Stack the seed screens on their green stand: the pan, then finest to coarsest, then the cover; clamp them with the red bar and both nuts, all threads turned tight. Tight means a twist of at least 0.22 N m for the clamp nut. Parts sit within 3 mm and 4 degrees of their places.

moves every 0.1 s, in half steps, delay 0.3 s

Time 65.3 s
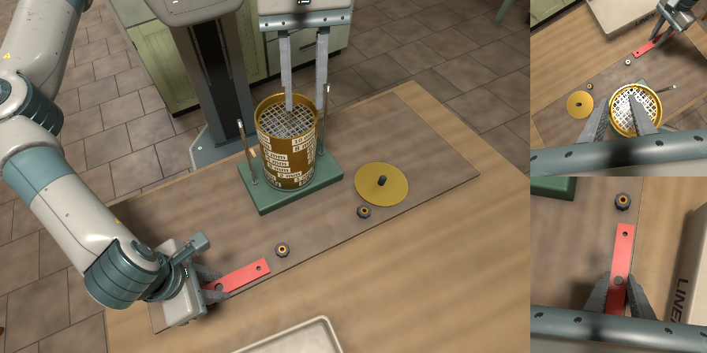C558 R460658279524596511540500409033e388576335 L511593340500593462400500500040e581536413

L594582485497482498500e530548531
L582594491497482498500
L569602497498482499500
L562608504498482499500
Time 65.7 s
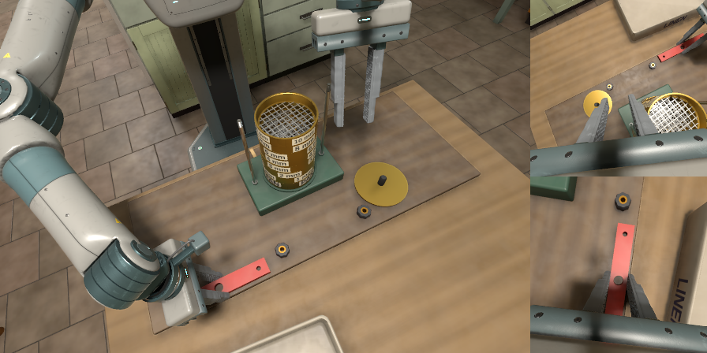C558 R460658279524596510540500409033e388576335 L531600334504592462401500489040e588543420

L555614507498482499500
L548614510496484499500
L540606512496484499500e509552515
L532594514497486501500e503548509
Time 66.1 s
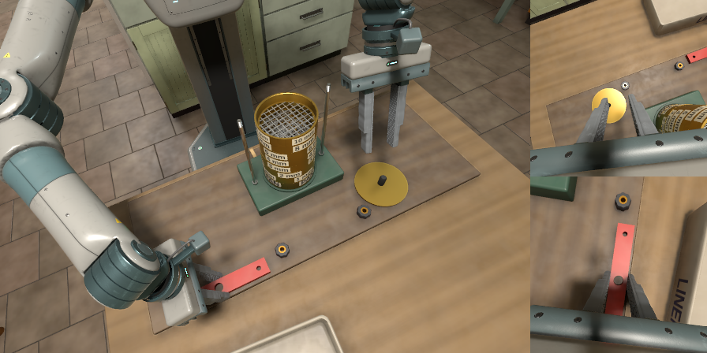C558 R460658279524596510540500409033e388576335 L545618333509592462402500478040e593553425

L521572511498488499500e501540506
L513554509498492499500e499534502
L507530504e498518499
hold
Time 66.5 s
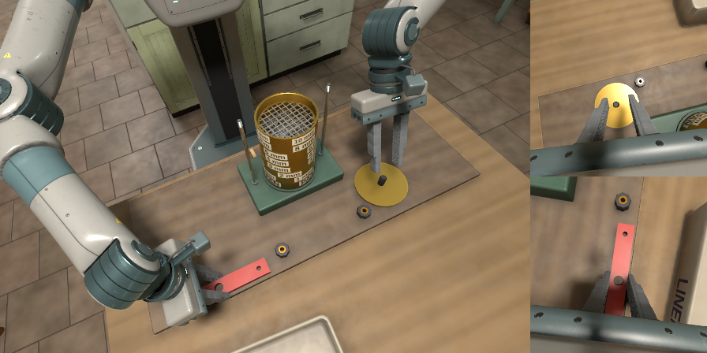C558 R460657279524596511540500409033e388576335 L553638335513591461405500469040e595563429

hold
hold
hold
hold
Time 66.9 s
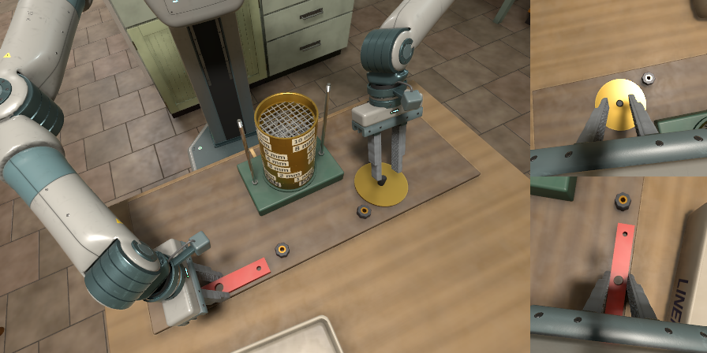C558 R460658279524596511540500409033e389576335 L555645336514591461406500465040e595567429

hold
L494496501
hold
hold
L499498502
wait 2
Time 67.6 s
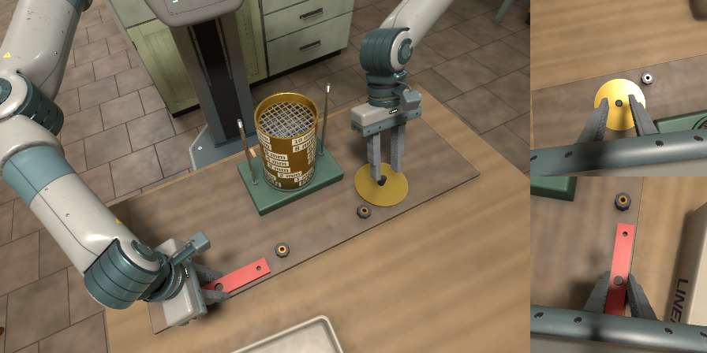C558 R460658279524596511540500409033e389576335 L555645336514591461406500465040e595567429

L499522502
L499544502
L499552502
L502538501
L501522503
hold
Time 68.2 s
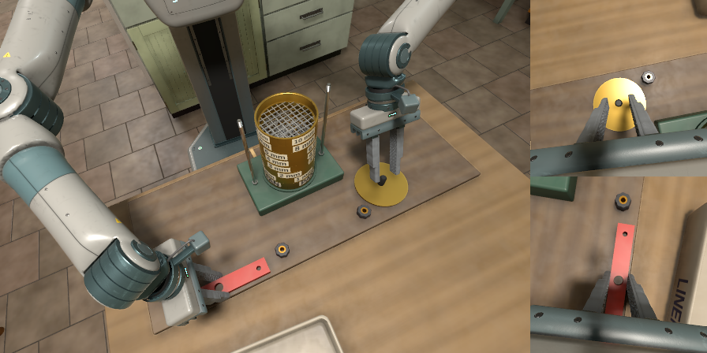C558 R460657279524596510540500409033e389576335 L555649336514591461406500465040e594569429

hold
hold
L499498502500500500460
hold
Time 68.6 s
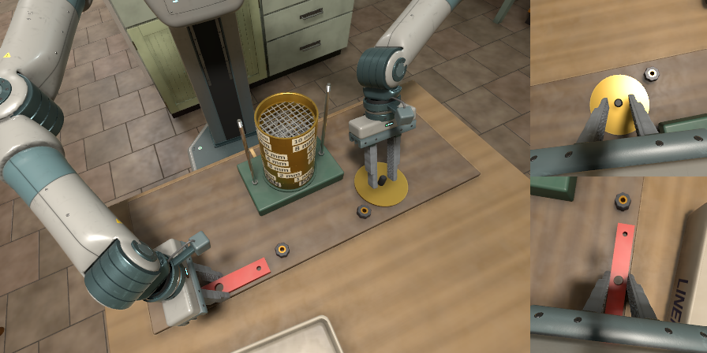C558 R460658279524596511540500409033e389576335 L555654336514591461406500465040e594572429

hold
hold
hold
hold
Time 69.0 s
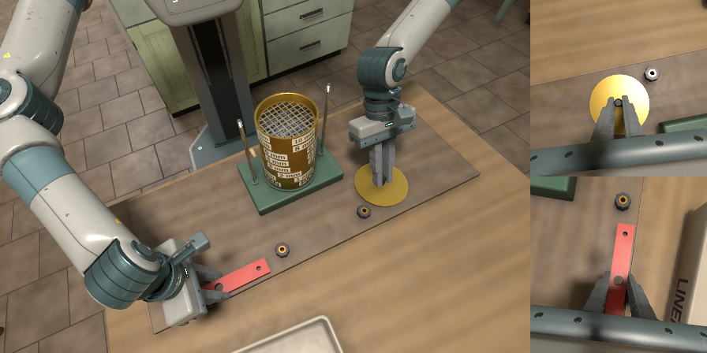C558 R460658279524596511540500409033e389576335 L555654336514591461406500465015e594572429

L497478501
L497454501500502500500
L493424500500506500500e502458497
L490402501500510500500
L481386500500512500500
L476380496502512501500
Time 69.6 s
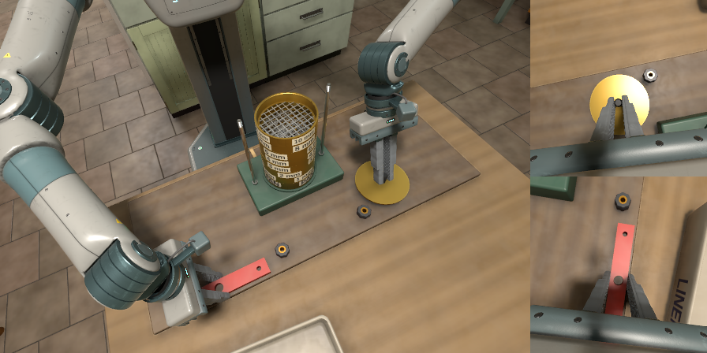C558 R460658279524596511540500409033e389576335 L555650336514591461406500466015e594571429

L468378494502512501500
L462378489500512500500e487436480
L454380487500512500500
L448380485501512498500
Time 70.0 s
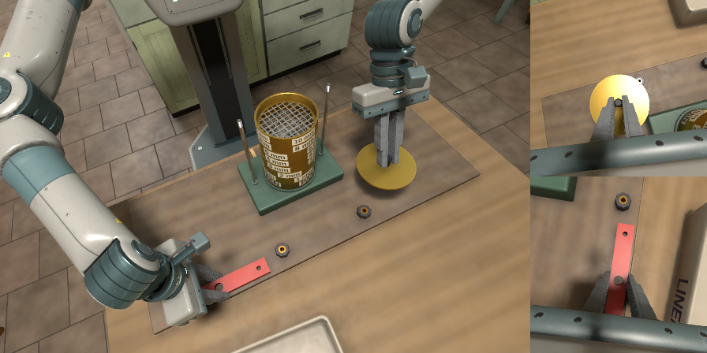C558 R460658279524596511540500409033e389576335 L552631335511591460404500473015e595561430

L440384485500512500500
L433390485500514500500
L423402490500514500500
L410412499500514500500
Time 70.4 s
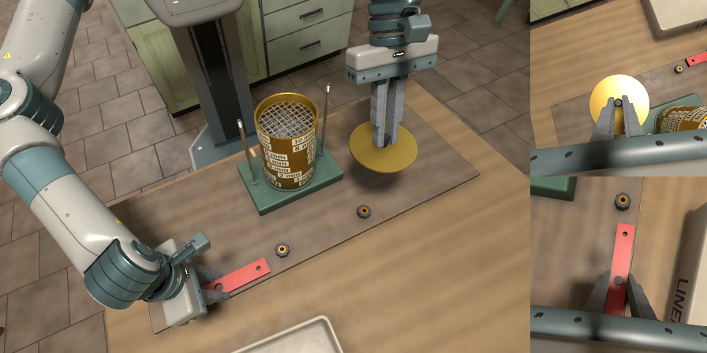C558 R460658279524596511540500409033e388576335 L544609332508591460402500480015e593550426

L395432511500512500500e457452456
L387454527500512500500
L386482543500512500500
L390504555500514500500
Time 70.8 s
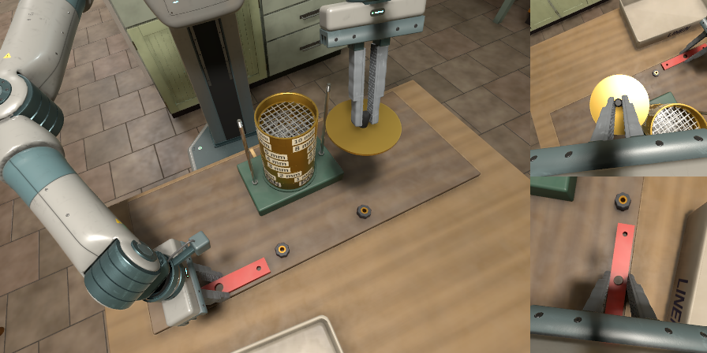C558 R460658279524596511540500409033e388576335 L530593331505591460401500488015e587540419

L404520559499512502500
L420528557499510502500
L442530548499508502500
L461526534500506500500
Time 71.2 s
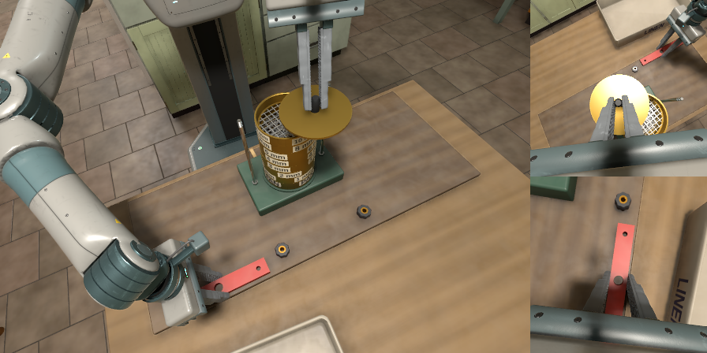C558 R460658279524596511540500409033e388576335 L510590338502591459400500496015e580534412

L480516520
hold
hold
hold
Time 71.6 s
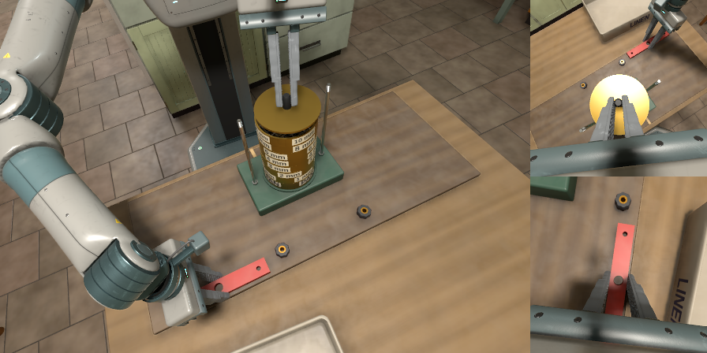C558 R460658279524596511540500409033e388576335 L500595345500591458400500501015e577536409

L501498503
hold
hold
L502500504
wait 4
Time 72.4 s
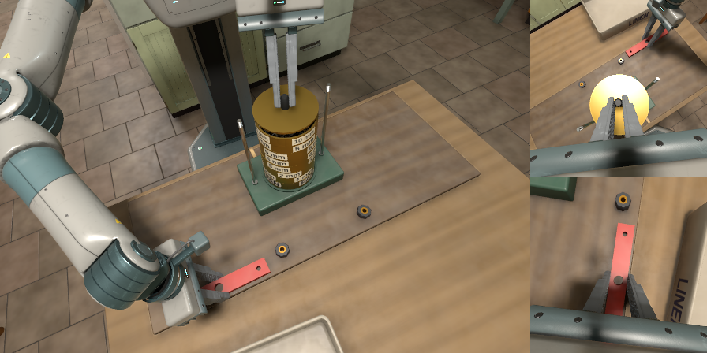C558 R460658279524596511540500409033e388576335 L500596346500591459400500501015e577536408

L498506503500502500500
L498514503
L499520504
L501516503
L501510503
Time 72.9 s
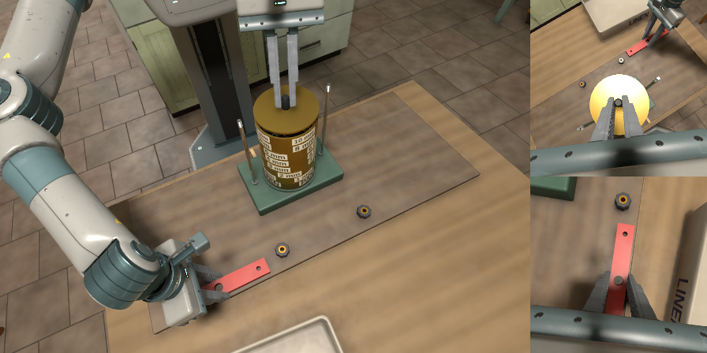C558 R460658279524596511540500409033e388576335 L500596346500591459400500501015e577537408

hold
hold
L498500503500500500525
hold
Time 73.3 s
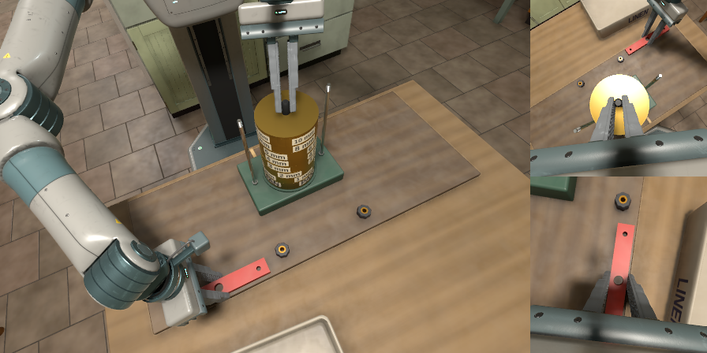C558 R460658279524596511540500409033e388576335 L500600346499591459400500502015e578539408

L499498502
hold
hold
hold
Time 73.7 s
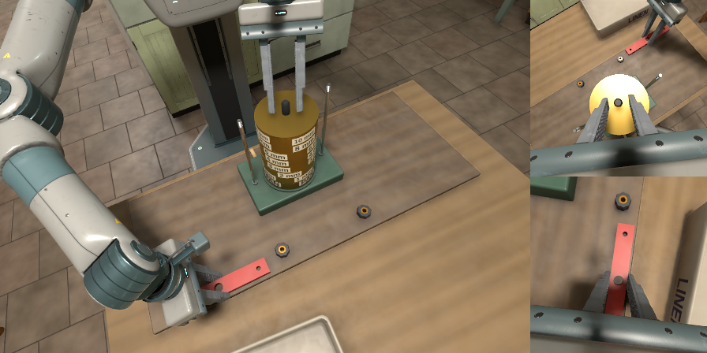C558 R460658279524596511540500409033e388576335 L500600346499591459400500502040e578539408

L499478502500500500508e499486502
R501494503 L502460494501496503500e498478503
R501480503 L511454469506488506500e491478496
R499460504 L525466440511476509500e486490489
R506436509 L540488416514468511500
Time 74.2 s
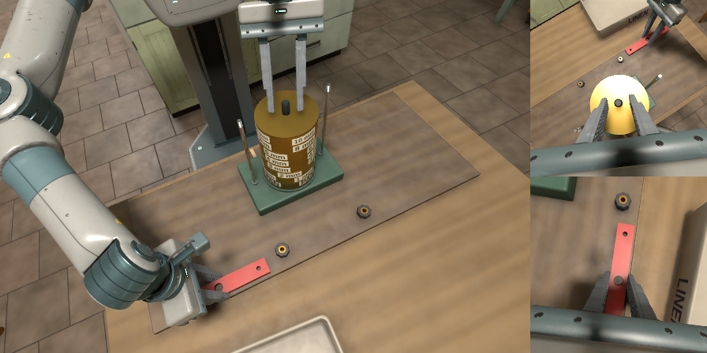C558 R460658279524596511540500409033e388576335 L500598346499591459400500502048e578539408

R516420515 L551508407516464513500
R530408527 L558536414516462513500
R540404538 L564556427516460513500
R547402545 L568578447516460513500
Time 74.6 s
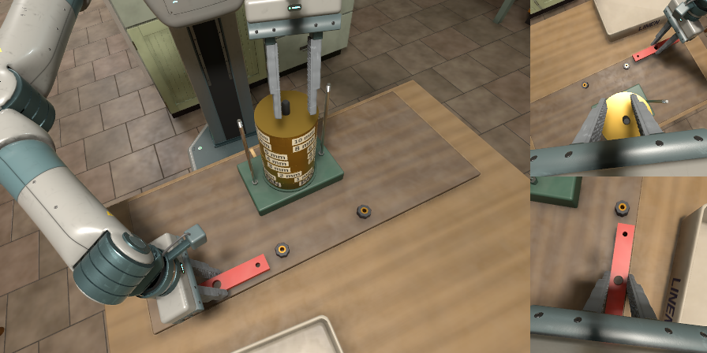C558 R461650279525596510540499408033e387573335 L505593335499594465401494487048e576536407

R548404548 L567590463515458510500
R547406552 L566600476514458507500
R543406554 L562606485514458507500
R542406556 L560606492516460505500
